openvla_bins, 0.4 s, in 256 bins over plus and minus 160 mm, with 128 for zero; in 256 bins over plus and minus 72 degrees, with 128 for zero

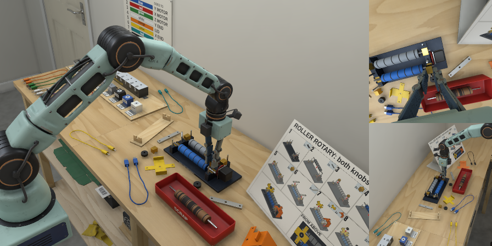R 94 128 1232, -3 83 56, 65 44 -62, 17. Base. Camera 888, 2 -83 -56

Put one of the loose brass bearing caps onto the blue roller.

128 134 132 128 128 128 1 128 128 128
